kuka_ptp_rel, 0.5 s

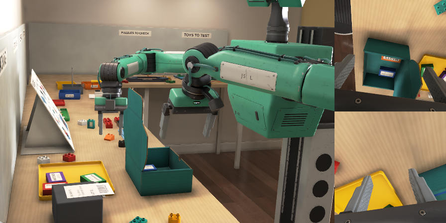R joints 86 45 -89 105 90 -79 -16, 579 -169 109, 3 17 -98, -97 24 1, 58. L joints 102 72 -92 125 110 -78 -35, 456 270 218, 3 -36 -93, 100 5 1, 110. Torso joints 584. Base. Camera 804 1257 495, -28 -94 -21, -96 28 4

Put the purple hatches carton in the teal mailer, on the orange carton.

R: PTP_REL {A1 -1.09, A2 -20.67, A3 0.39, A4 -28.62, A5 1.91, A6 -0.85, A7 -18.71}
L: PTP_REL {A1 0.11, A2 0.05, A3 0.07, A4 0.16, A5 0.04, A6 -0.06, A7 0.14}
SET_base({forward 0.0, left 0.0, turn_left -0.04})
